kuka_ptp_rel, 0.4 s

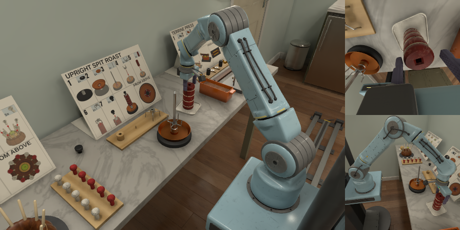R joints 14 40 -15 89 -3 61 -54, 578 -222 132, 0 1 -100, 7 -100 -1, 72. Torso joints 535. Base. Camera 5 611 722, 49 -63 -60, -78 -62 1

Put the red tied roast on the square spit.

PTP_REL {A1 0.34, A2 0.87, A3 0.29, A4 0.47, A5 0.75, A6 -1.62, A7 0.13}
